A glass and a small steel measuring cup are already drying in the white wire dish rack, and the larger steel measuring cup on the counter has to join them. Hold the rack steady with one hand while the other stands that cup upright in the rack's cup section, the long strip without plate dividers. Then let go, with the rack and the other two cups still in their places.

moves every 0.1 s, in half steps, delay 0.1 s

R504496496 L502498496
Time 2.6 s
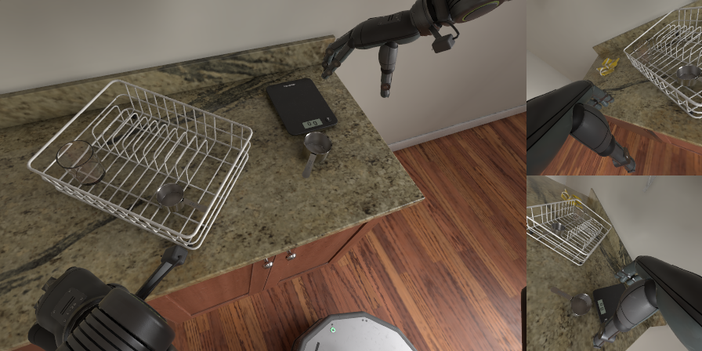C558 R560608379500600500409500541114t518487647i525624648m505625649r485625645l467623622e669539383 L451627265500600500591500459114t518513647i525376648m505376649r485375645l467377622e516634215

hold
Ri501500500r500488501l500497501
Ri502500500m502500500r500451492l502474508
Ri503500500r502430465l507437495 L500498498
Rm502500500r503439437l509428462
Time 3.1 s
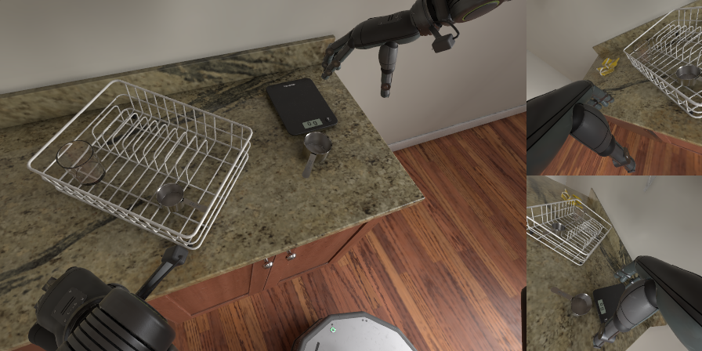C558 R560608379500600500409500541114t518487647i527624649m506625649r485577636l469594630e669539383 L451627265500600500591500459114t518513647i525376648m505376649r485375645l467377622e517634215

Rr503471444l505453445
Rm501500500l502486455
Rl500501483
Rr500500497
R506498499l501500498
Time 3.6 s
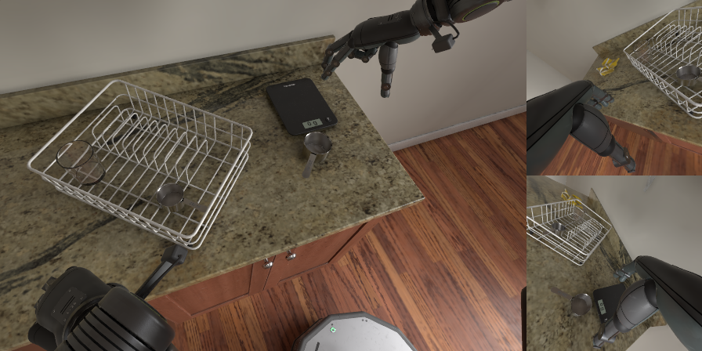C558 R560608379500600500409500541114t518487647i528624648m508625649r488548580l474546574e669540383 L451627265500600500591500459114t518513647i525376648m505376649r485375645l467377622e516634215

R504500500
R504502502
R501506506502500502500l500500498
R501510510
R499514510
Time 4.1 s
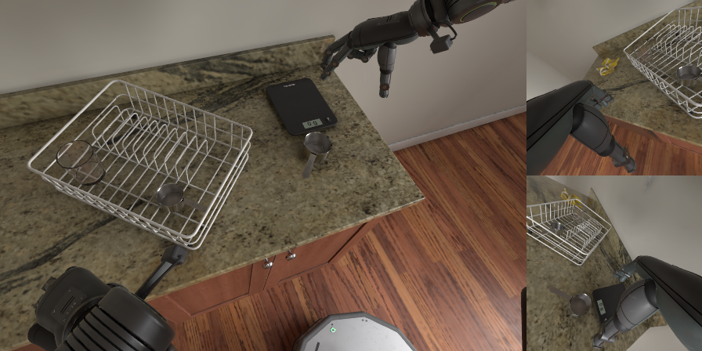C558 R560609381500600500409499541114t518487647i528624648m508625649r488548578l474546571e669543383 L451627265500600500591500459114t518513647i525376648m505376649r485375645l467377622e516634215

R495518510502502500500
R493522511
R489526509
R489526507
R486528502
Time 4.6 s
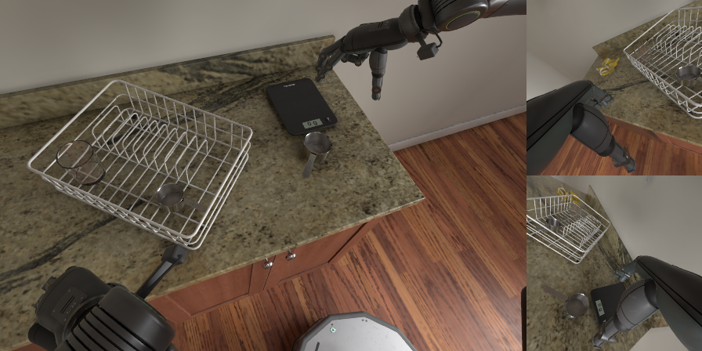C558 R558614384499600501409499541114t518487647i528624648m508625649r488548578l474546571e668559385 L451627266500600500591500459114t518513647i525376648m505376649r485375645l467377622e516634215

R486526501500500500500
R486526497
R486522497498498500500
R488518495
R492512495
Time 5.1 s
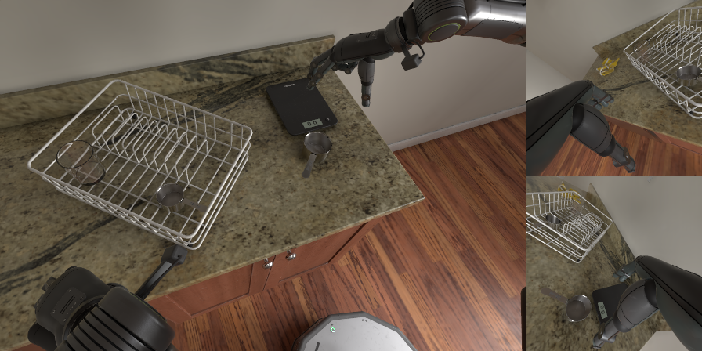C558 R555620384500600500409500541114t518487647i528624648m508625649r488548578l474546571e664577385 L451627265500600500591500459114t518513647i525376648m505376649r485375645l467377622e516634215

R496508496500500498500
hold
R500498496
hold
hold
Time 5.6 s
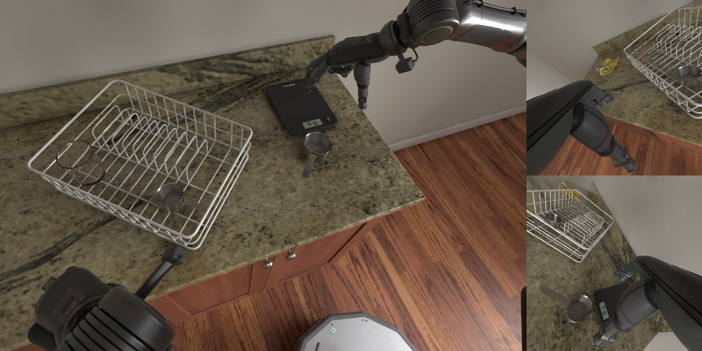C558 R553622384501600499409501541114t518487647i528624648m508625649r488548578l474546571e661584385 L451627265500600500591500459114t518513647i525376648m505376649r485375645l467377622e516634215

hold
hold
hold
R503496494
R505494494
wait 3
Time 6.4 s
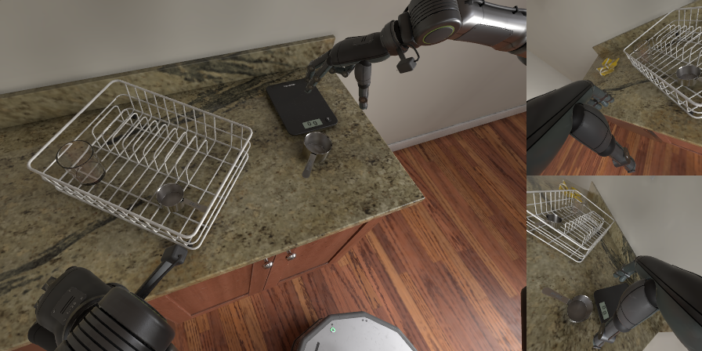C558 R554622383501600499409501541114t518487647i528624648m508625649r488548578l474546571e662583385 L451627265500600500591500459114t518513647i525376648m505376649r485375645l467377622e516634215

R500502496t500501500i500497501m500499500 L506500505502506504500t500499500i500501500m500501500r500501500l500501500
R501506494t500504501i500493501m500496500 L508500515503516506500t500496501i500504501m500504500r500505500l500503502
R499510492500504500500t500507501m500492500 L514502522507526511500t500493501i500507501m500508500r500508500l500505503
R499512492500506500500t500508501i500495500m500490500 L514500524508532515500t500490501i500509501m500510500r500510500l500507504
R499514492502506500500i500497499m500495500 L516502524510536515500t500489500i500511500m500511500r500510500l501507503
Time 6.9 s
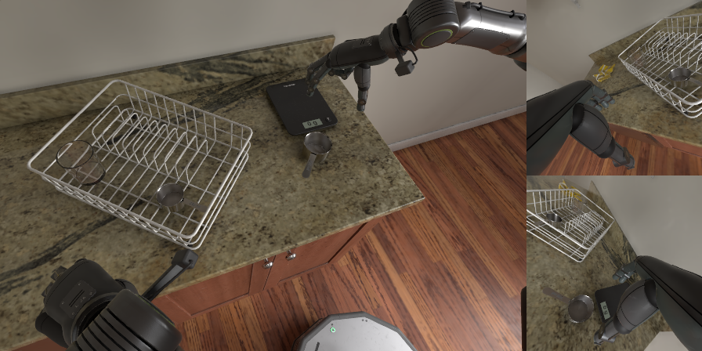C558 R553624383501600499409501542105t518494648i528617650m508617649r488548578l474546571e661587385 L453627269495600503585506447104t518505648i525384650m505383649r485383645l467382625e520637215

R499516490502506500500t500504500i500496500m500496500 L513500526512538515500t500489500i500510500m500511500r500511500l501507503
R499520490502508500500t500504500i500499500l501500499 L514504524514540516500t500490499i500509499m500511500r500511500l500507503
R497522488500510502500t499500500i500499500m500499500l501500500 L514502524514540516500t500490500i500509500m500511500r500511500l500508503
R497524488500510500500t500501500i500499500m500499500 L514504524517540514500t500489500i500510500m500511500r500511500l500510502
R498526486500512500500t500499500i500499500 L513502526517538512500t500489500i500511500m500511500r500511500l500510501
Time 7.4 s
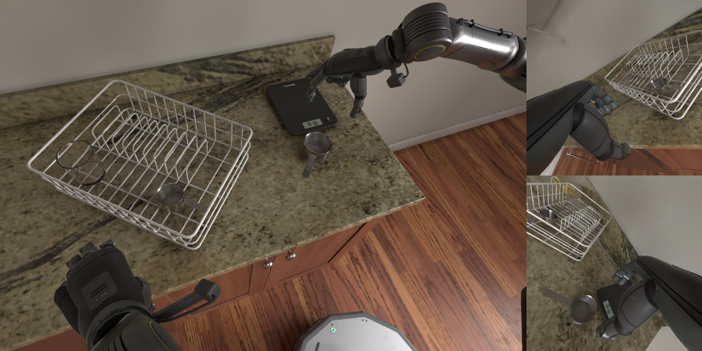C558 R553629381500600500412500548098t518498648i528613649m507614649r488548578l475546571e658596382 L455628276485598516564521426072t518489648i525399649m505400649r485400645l467395630e522641210

R498528486500512500500 L514504524517538510500t500490500i500511500m500511500r500511500l500510500
R498532486500512500500 L512504523517540510500t500490500i500511500m500511500r500511500l500510500
R497532488502512500500 L510504523519540510500t500491500i500511500m500511500r500511500l500510500
R498532486502512500500 L510504523519540508500t500491500i500506500m500505500r500505500l500511500
R498532486502512500500 L510506523519540506500t500493500i500506500m500505500r500505500l500504500
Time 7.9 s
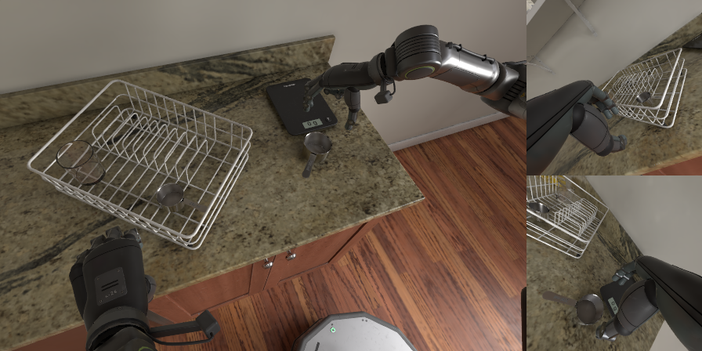C558 R552635379500600500417500555097t518498648i528613649m507613649r488548578l475546571e655607379 L457628282485594531539534415042t518475648i525415649m505416649r485415645l467410630e521643205

R498534486500512500500 L512504523522540504500t500497500l500504500
R497532488500512500500 L510506523522540504500t500501500i500501500m500501500l500502500
R497530490500512500500 L510506523522540502500t500496499i500503499m500502499
R497526490500512500500 L508506523520540502500t500499500i500501500m500501500
R499524492500510500500 L507506525520540500500t500498500i500502500
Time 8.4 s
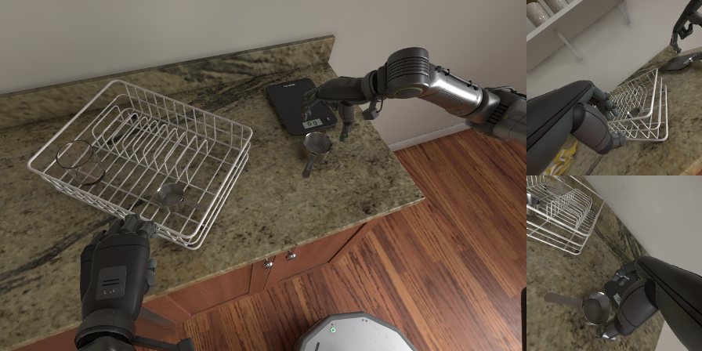C558 R551643377499600500422500563097t518498648i528613649m507613649r488548578l475546571e651620372 L460630289493588548510548413033t518470648i525420649m505419649r485419645l467416630e517643198

R499522492502508500500 L505506525522540500500t500495499i500503500m500501500
R501520494502508500500 L505506525522540498500t499500500i500499500m499500500
R501518494502508500500 L505508525521540496500t500501500m500499500
R500516496 L506508523521538496500i500498500m500499500
R500512496500504500500 L506508521519534496500
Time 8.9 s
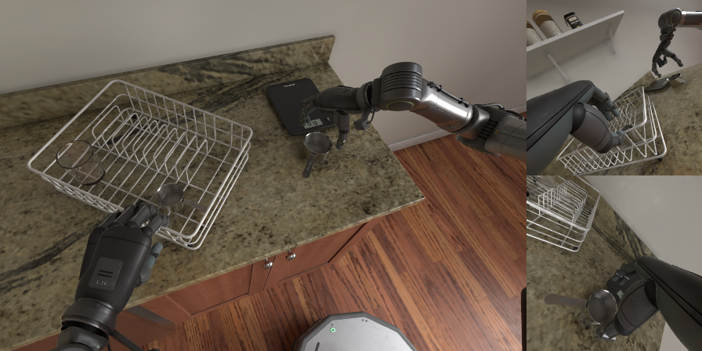C558 R550649376499600500427499568097t518498648i528613649m507613649r488548578l475546571e649630365 L462632297513578561483563424032t518469648i525419649m505419649r485419645l467416630e508637198

R500510496500504500500 L506508519517530496500
R500506496 L504510515511524495500
R500506496 L505510511508516497500
L504506504
hold
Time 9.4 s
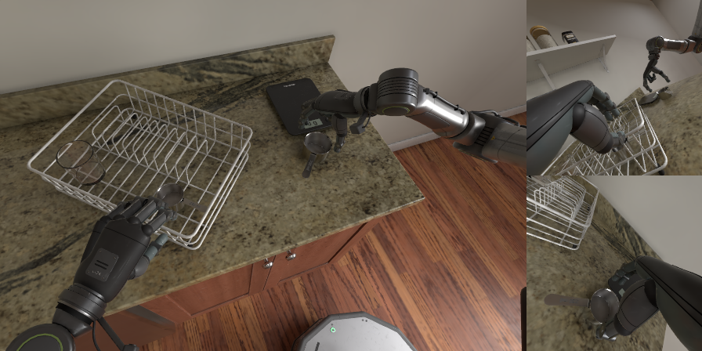C558 R550651376499600500428500570097t518498648i528613649m507613649r488548578l475546571e648632363 L464634301526572565472570434032t518470648i525420649m505419649r485419645l467416630e504631201

L502498498
hold
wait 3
L503496494
L503496494500502500500
hold
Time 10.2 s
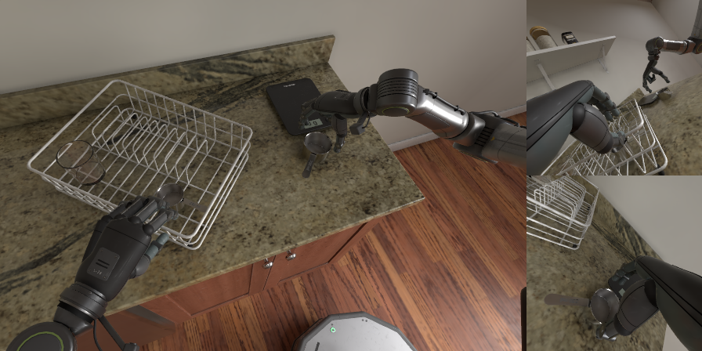C558 R550651376499600500428499570097t518498648i528613649m507613649r488548578l475546571e648632363 L464634301526572565473570434032t518470648i525420649m505419649r485419645l467416630e504631201

hold
hold
R502516498500500498500 L502516498
R504534498 L504532498500498500500
R504546498 L504544498
R502546498t500501500i500499500m500498500 L502540498t500499500i500501500m500501500r500502500l500502500
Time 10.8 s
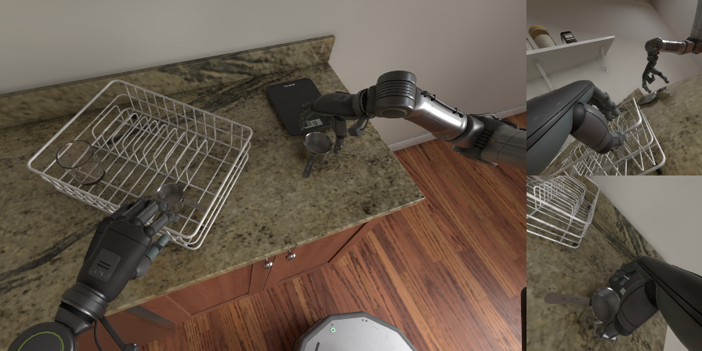C558 R550655376500600500428500570097t518498648i528613649m507613649r488548578l475546571e649636360 L464638301526572564472570434032t518470648i525420649m505419649r485419645l467416630e505632201

R500538498t500504500i500495500m500495500 L502534498500500500500t500496500i500505500m500505500r500505500l500505500
R500530498t500508500i500492500m500492500 L502526498l500505500
R502518498t500510500i500490500m500490500 L502516496t500496500i500505500m500505500r500505500l500506500
Rt500510500i500489500m500489500 L500506496t500497500i500505500m500505500r500505500l500506500
Rt500510500i500495500m500495500 Lt500497500i500505500m500505500r500505500l500506500
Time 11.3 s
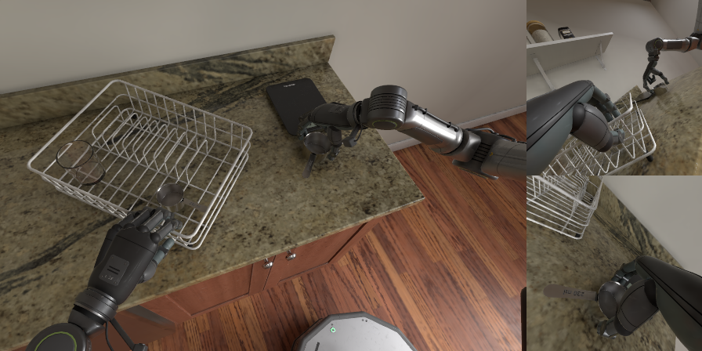C558 R550662376500600500428500570079t518507648i528603649m507604649r488548578l475546571e650640355 L464644301526572564473570434023t518465648i525425649m505424649r485424645l467422630e506633201

Rt500503500i500495500m500495500 Lt500497500i500505500m500505500r500505500l500506500
Rt500501500i500499500m500499500 Lt500496500i500505500m500505500r500500499l501506500
Rt500504500i500497500m500496499r500501498l500500498 Li500505500m500505500r500499500l501506500
Rt500510500i500496500m500495499r500500496l501500497 Lt499496500i500501500m500505500l500506500
Rt500509500m500496499 Lt499496500i500500499m500500499l500505500
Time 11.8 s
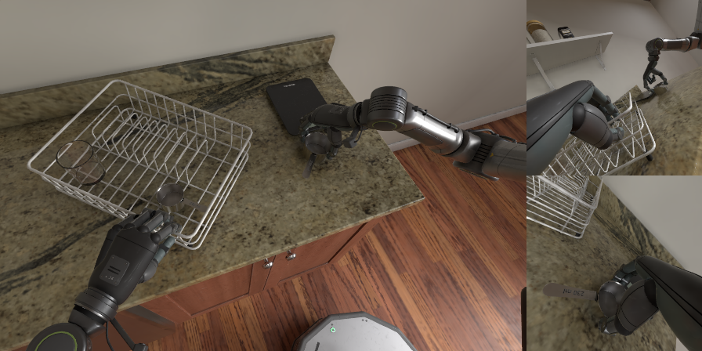C558 R551662376500600500428500570072t518509648i528599649m507600649r488548578l475546571e650640355 L464644301526572564473570434013t518461648i525430650m505431649r485427645l467431630e506633201

Rt500509500i500496500m500495500r500500497l501501497 Lt500496500m500499499
Rr500500497l501501497 Lt500496500l500501499
R500494498t500508500r500500497 Lt500496500
R500480498t500507500r500501497l500500497 Lt500497499i500502500m500502500r500501499l500499499
R500460496m500496499r500501497l500500497 Lt501493498i500505499m500503499r500502499
